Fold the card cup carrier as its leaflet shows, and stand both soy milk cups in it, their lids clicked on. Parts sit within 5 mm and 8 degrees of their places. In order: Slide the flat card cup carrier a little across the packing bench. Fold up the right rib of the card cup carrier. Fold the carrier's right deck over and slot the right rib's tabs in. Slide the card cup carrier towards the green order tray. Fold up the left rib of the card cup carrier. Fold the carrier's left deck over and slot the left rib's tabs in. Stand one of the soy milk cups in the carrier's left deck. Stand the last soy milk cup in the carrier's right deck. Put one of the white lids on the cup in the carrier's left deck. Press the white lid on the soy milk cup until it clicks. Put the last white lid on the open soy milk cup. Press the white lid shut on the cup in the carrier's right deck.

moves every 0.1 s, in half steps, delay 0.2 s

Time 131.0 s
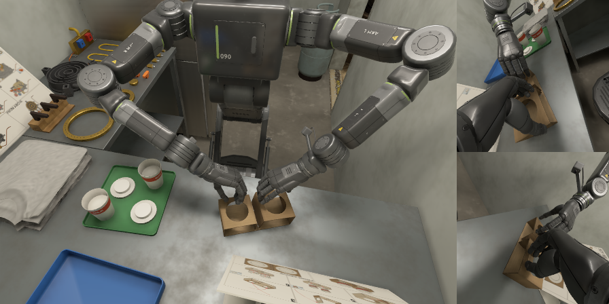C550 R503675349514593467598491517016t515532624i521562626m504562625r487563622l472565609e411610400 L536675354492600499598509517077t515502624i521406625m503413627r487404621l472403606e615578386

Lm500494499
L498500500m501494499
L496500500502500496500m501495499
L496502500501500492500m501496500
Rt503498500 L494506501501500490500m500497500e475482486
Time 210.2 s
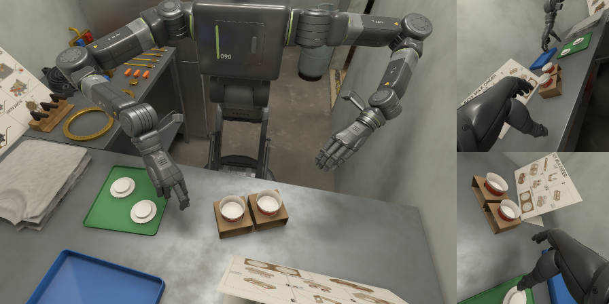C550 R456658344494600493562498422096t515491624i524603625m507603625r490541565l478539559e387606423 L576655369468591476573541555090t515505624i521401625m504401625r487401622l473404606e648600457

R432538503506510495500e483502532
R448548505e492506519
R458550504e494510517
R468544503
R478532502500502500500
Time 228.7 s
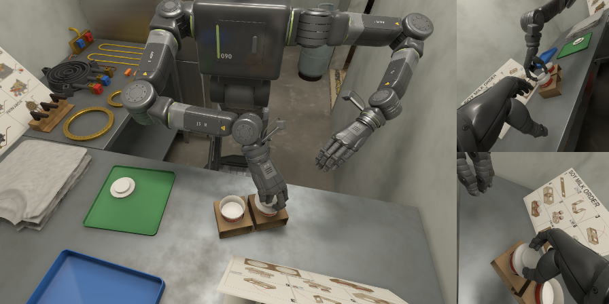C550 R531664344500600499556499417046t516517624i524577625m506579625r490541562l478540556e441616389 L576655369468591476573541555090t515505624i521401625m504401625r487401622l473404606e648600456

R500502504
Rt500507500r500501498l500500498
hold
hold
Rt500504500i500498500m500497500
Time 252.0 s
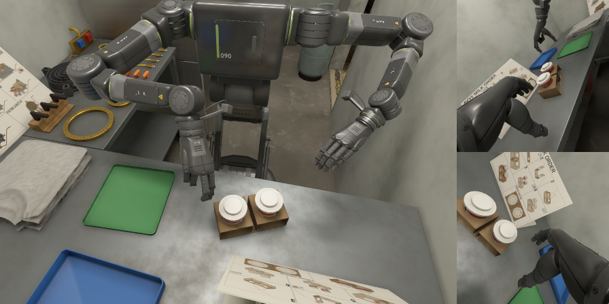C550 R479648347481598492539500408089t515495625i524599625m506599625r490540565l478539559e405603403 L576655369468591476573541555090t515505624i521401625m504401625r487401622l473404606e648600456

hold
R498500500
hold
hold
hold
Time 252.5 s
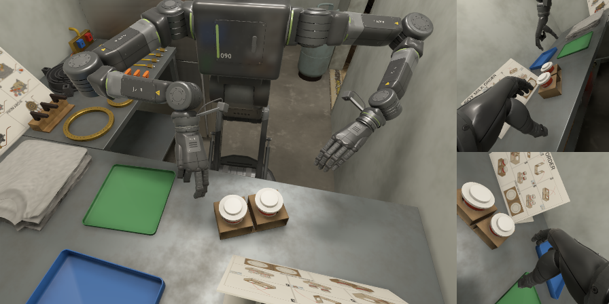C550 R477647347478597491539501408089t515495625i524599625m506599625r490540565l478539559e404603404 L576655369468591476573541555090t515505624i521401625m504401625r487401622l473404606e648600456

hold
hold
hold
hold
hold
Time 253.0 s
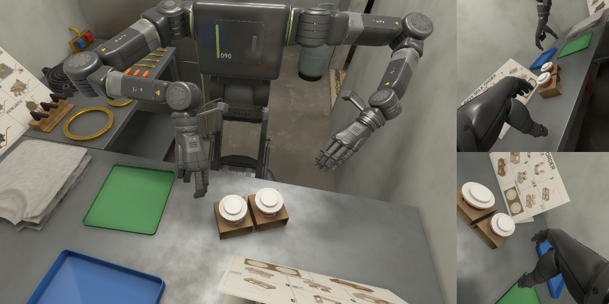C550 R477647347478597491539501408089t515495625i524599625m506599625r490540565l478539559e404603404 L576655369468591476573541555090t515505624i521401625m504401625r487401622l473404606e648600456

hold
hold
hold
hold
hold
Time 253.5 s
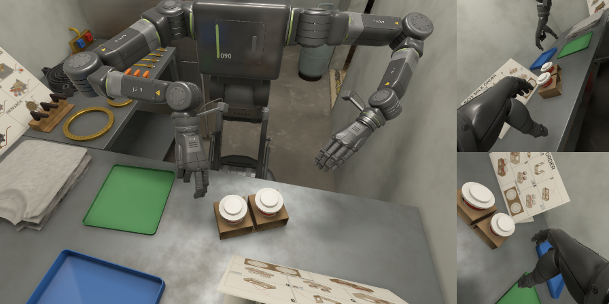C550 R477647347478597491539501408089t515495625i524599625m506599625r490540565l478539559e404603404 L576655369468591476573541555090t515505624i521401625m504401625r487401622l473404606e648600456

done
